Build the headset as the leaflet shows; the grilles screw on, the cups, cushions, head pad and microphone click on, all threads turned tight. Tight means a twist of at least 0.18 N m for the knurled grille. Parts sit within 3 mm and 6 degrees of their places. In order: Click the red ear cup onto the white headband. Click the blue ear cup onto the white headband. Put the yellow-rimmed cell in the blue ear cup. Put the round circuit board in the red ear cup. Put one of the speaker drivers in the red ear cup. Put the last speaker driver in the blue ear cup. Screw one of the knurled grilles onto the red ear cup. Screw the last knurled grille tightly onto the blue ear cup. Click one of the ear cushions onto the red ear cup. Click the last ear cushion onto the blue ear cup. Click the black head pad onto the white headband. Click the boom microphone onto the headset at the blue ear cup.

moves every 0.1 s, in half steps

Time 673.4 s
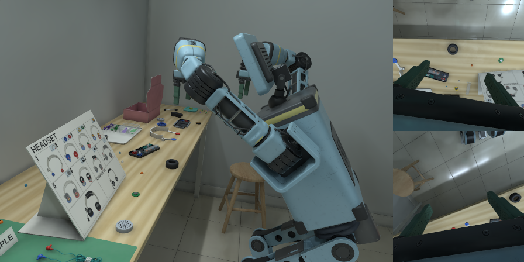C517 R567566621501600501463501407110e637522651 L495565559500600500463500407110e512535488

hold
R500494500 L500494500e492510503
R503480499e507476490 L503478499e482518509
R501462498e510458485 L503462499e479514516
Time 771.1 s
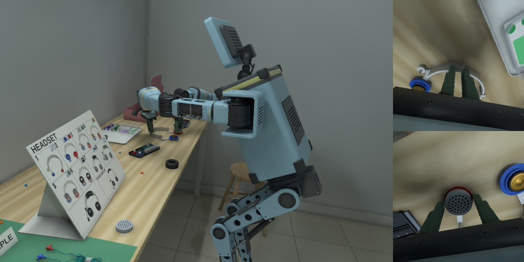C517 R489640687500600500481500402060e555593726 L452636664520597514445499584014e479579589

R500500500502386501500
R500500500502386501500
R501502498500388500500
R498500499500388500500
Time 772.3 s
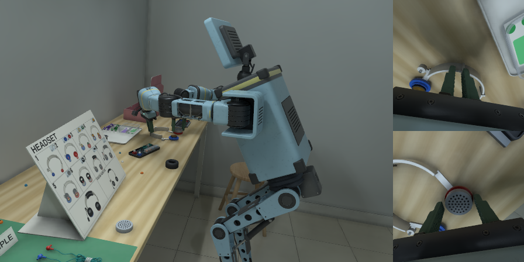C517 R489640687500600500573500569060e554586728 L452636664520597514445499584014e479579589

R500500500502388501500
R500498500502388501500
R500500500500388500500
R500500500500388500500e499488502
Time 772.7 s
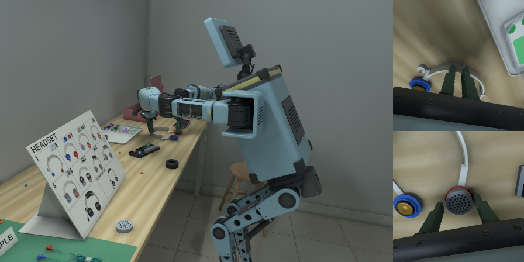C517 R489639687500600500497500600060e554584728 L452636664520597514445499584014e479579589

R498502499500416500500
R498500499500462500500
R500500500
hold
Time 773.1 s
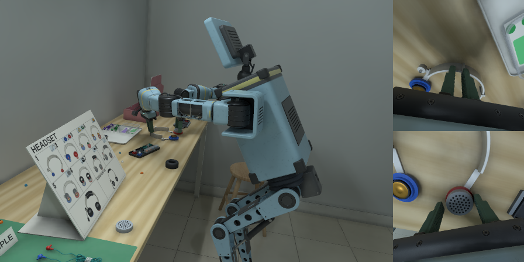C517 R489639687500600500470500595060e554582728 L452636664520597514445499584014e479579589

R500500500500500500460
R500500500500500500460
R500500500500500500460
R500500500500500500490
R500500500500500500490
R500504500500500500490
R500508500
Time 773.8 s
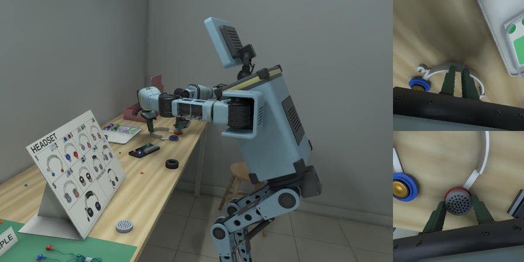C517 R489639687500600500470500595051e554582728 L452636663520597514445499584014e479579589

R499510502500528500500
R499510502500574500500
R498512504500608500500
R499510502498612499500e501508498
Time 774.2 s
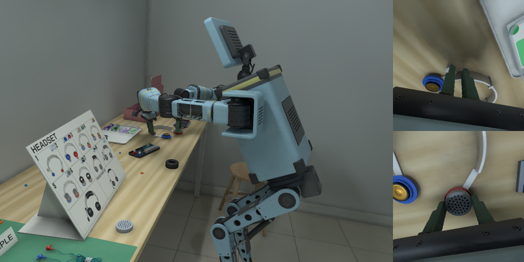C517 R489639687500600500525500597051e554584728 L452637663520597513445500584014e480579589

R500510500498610499500e499508497
R500510500498612499500e501510498
R503510499498612499500e501514498
R503510499496612498500e503514499 L499500502
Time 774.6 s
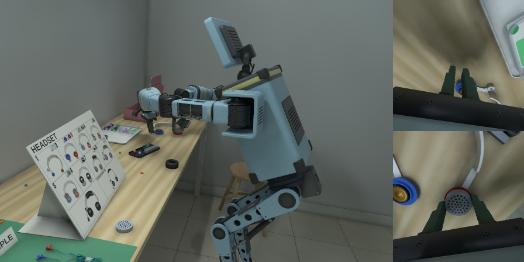C517 R489639686499600500587501550052e554585728 L452637663521597513445500584014e480579590

R504510502497612496500
R504510506499618497500
R505508507499618497490
R505508507499620497490
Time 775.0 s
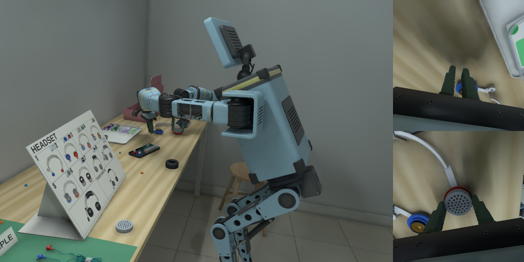C517 R488640686499600499596501472051e554588727 L452637663521597513445500584014e480579590

R505508507499620497490e503510499
R505508507499620497500
R504508504499618497500
R504508502500618496500
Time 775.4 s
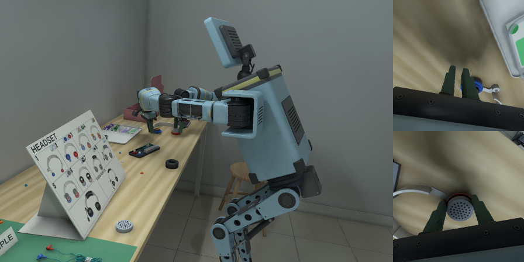C517 R489640686499600499543499410050e555591727 L452637663521597513445500584014e480579590

R504508502499618497500
R502506501501614498490e502512496
R501504503501612498460
R498500499500578500500
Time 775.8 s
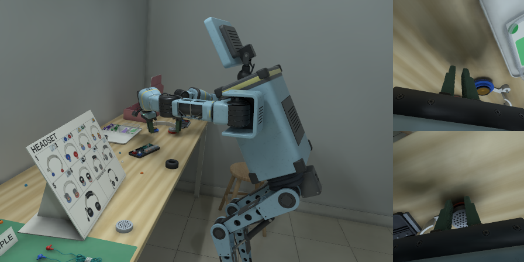C517 R489641687500600500464500407016e555594726 L452637663521597513445500584014e480579590

R500502500500534500500
hold
hold
R503482499500500500540 L496486498
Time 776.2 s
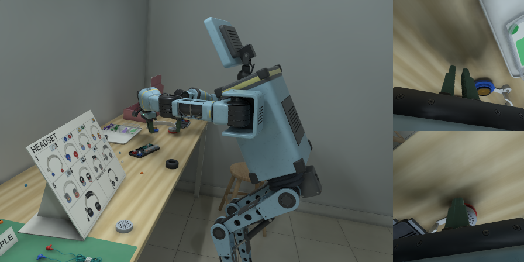C517 R489641687500600500457500410000e555595725 L452637663521597513445500584014e480579590

R500464500500500500540 L493470496
R481454506500500500540 L492456494
R463460511500500500540 L490454493
R456470512500500500540 L489458495
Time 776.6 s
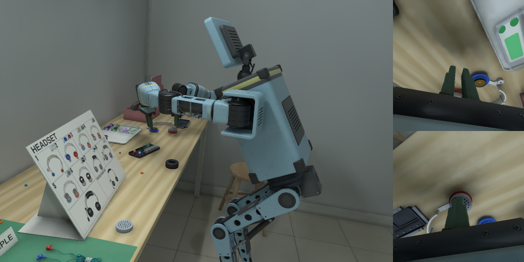C517 R484632688500600500457500410002e552590724 L450627662520597513445500584014e479575589

R462482513500500500540 L493468496
R479492507500500500540 L496482498
R494498504500500500540
R500500500500500500532
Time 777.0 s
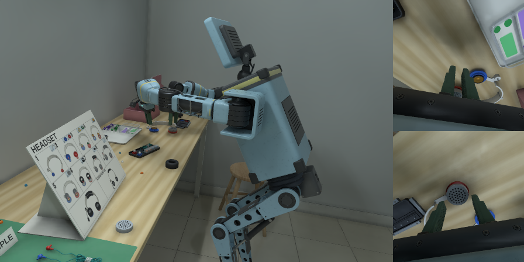C517 R480630690500600500457500410060e548589722 L449624662520597513445500584014e479572589

R500500500
hold
hold
R502516501500500500492
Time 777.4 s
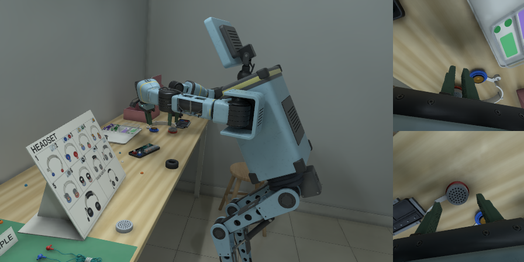C517 R480630690500600500457500410070e548589722 L449624662521597513445500584014e479572589

R504530502
R503536504
R501532503
R500524500
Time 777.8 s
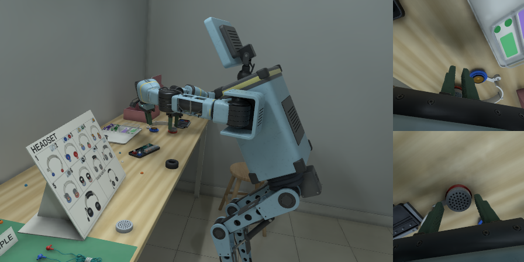C517 R481637690500600500457500410062e550592722 L449624662521597513445500584014e479572589

R500518500
R500510500
R500506500
hold
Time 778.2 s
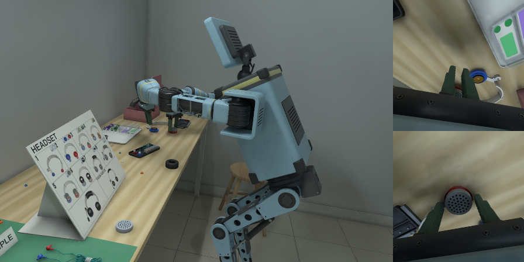C517 R481640690500600500457500410062e550593722 L449624662521597513445500584014e479572589

hold
R500500500
hold
R500500500500500500460
R500500500500500500460
R500500500500500500460
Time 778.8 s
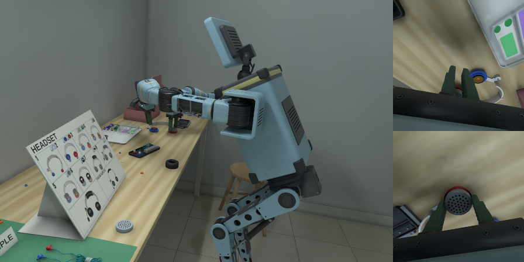C517 R481640690500600500457500410051e550593722 L449624662521597513445500584014e479572589

R500500500500500500490
R500500500500500500490
R500500500500500500490
hold
R500498500
R500496500500496500500
R500496500500484500500
R500496500502472501500
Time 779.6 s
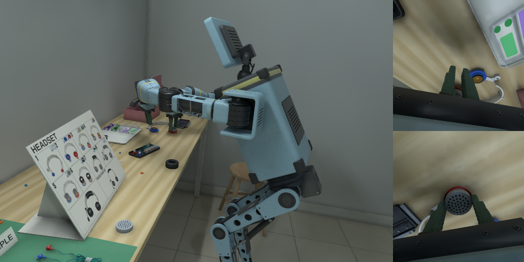C517 R481639690501600500462500408051e550593722 L449624662521597513445500584014e479572589

R500498500501468503500e500488504
R500498500499466502500
R499498502500466500500
R500500500502466501500
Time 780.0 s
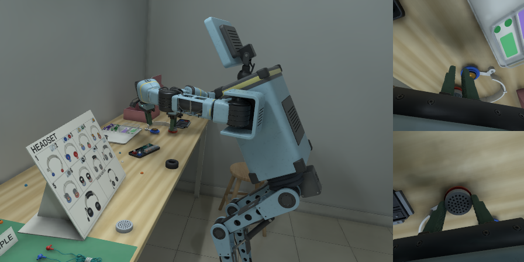C517 R481639690501600500486500401051e550591722 L449624662521597513445500584014e479572589

R501500498502464501500
R504500500500464500500
R507498499499466502500
R508498497499466502500
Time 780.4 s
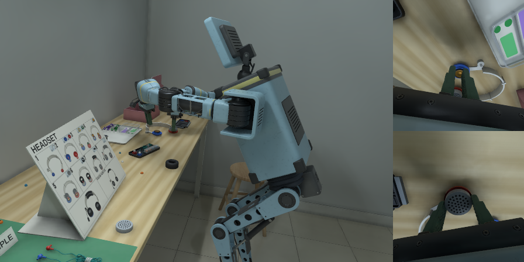C517 R482639690500600500513500401051e551591723 L449624662521597513445500584014e479572589

R509500496502466501500
R511498496502466501500
R513498497499466502500
R513498497499466502500
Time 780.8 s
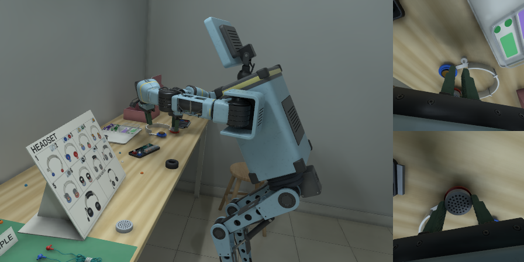C517 R484639689500600500538500407051e552591724 L449624662521597513445500584014e479572589

R513500497500466500500
R511498496500466500500e504492506
R511498496500466500500e504492506
R511498496499466502500e507494508
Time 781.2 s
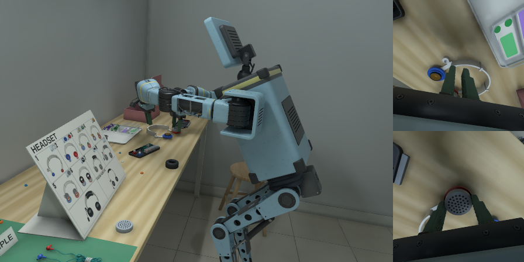C517 R486639688500600500561500421051e553590726 L449624662521597513445500584014e479572589

R511500496499466502500
R508500497499466502500
R505500498500466500500
R503500499502468501500
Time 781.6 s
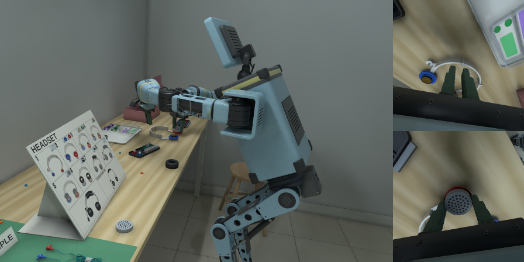C517 R488639688500600500579500439051e554589727 L449624662521597513445500584014e479572589

R501502498502480501500
hold
R500502500
hold
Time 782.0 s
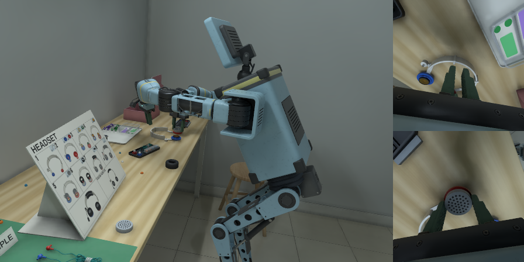C517 R488639688500600500584500446051e554589727 L449624662521597513445500584014e479572589

hold
R500500500500500500500
hold
L504502497
L518514491
L533526483
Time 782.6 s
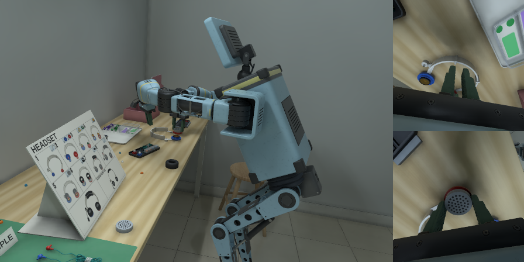C517 R488639688500600500584500446051e554589727 L451625661520597513445500584014e477573587

R500500500 L538534478
L534538481
L524540487
L514534494
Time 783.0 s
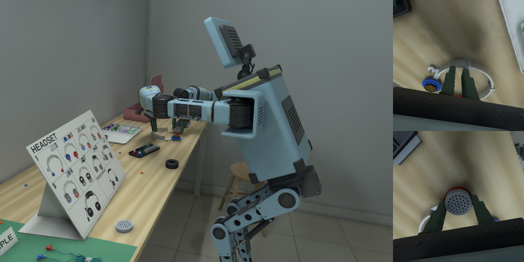C517 R488639688500600500584500446051e554589727 L458633657520597513445500584014e474578578

L506524496
L501514498
L500508500
L500510500
hold
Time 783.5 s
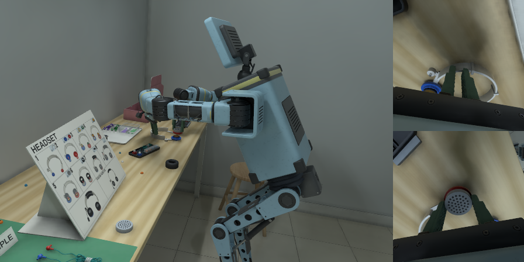C517 R489639688501600499584499446051e554589727 L458636657520597514445499584013e474580577

hold
R499500502501498503505
R499500502501504503500
R499500502501528503500
R497500501502556501500
